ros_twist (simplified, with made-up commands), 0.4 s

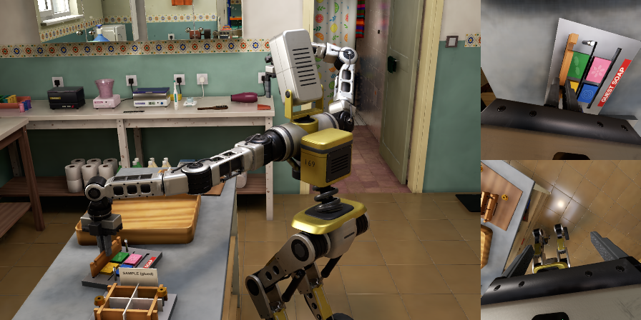R 356 -190 364, 0 0 -100, 0 -100 0, 110. L 162 758 62, 0 0 -100, -84 -53 0, 8. Base. Camera -1089 1285 831, 71 -61 -35, -66 -75 -3

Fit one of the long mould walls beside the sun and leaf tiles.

right_twist: {linear: {x: 0.000, y: 0.000, z: 0.000}, angular: {x: 0.00, y: 0.00, z: 0.00}}
right_gripper: {position: 0.110}
left_twist: {linear: {x: 0.000, y: 0.001, z: -0.026}, angular: {x: 0.00, y: 0.00, z: 0.00}}
left_gripper: {position: 0.006}
cmd_vel: {linear: {x: 0.000, y: 0.000}, angular: {z: 0.000}}
